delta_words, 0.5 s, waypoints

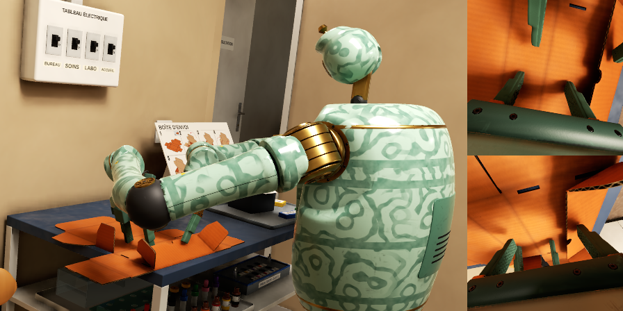R -117 396 1333, -29 88 -38, 81 1 -59, 104. L -184 419 1300, 21 94 27, 79 0 -62, 69. Base. Camera 1317, 2 14 99, 99 -12 0

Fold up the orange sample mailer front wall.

R right 54 up 23 near 36 ccw 1 tipright 1 close 38 L right 1 down 10 near 1 tipaway 0 open 1 B500500500
